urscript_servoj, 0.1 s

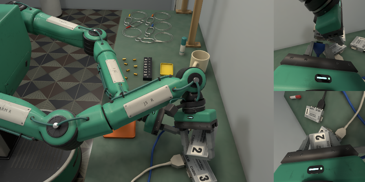R joints 86 19 -61 46 27 -106 137, 832 -369 110, 17 -60 -78, -77 42 -49, 65. L joints 84 -16 -91 53 3 -54 72, 803 -269 100, 95 -26 -15, -29 -92 -27, 39. Torso joints 381. Camera 669 -753 696, -3 73 -68, 100 5 1
servoj([1.4968, 0.3311, -1.0729, 0.8033, 0.4708, -1.8577, 2.3829]) # right
rq_move(105) # right
servoj([1.4624, -0.2716, -1.5952, 0.9255, 0.0509, -0.9357, 1.2645]) # left
rq_move(165) # left
set_torso([0.381])

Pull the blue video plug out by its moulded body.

servoj([1.4992, 0.3347, -1.0846, 0.8167, 0.4599, -1.8400, 2.3589]) # right
rq_move(128) # right
servoj([1.4609, -0.2620, -1.5955, 0.9456, 0.0529, -0.9450, 1.2607]) # left
rq_move(254) # left
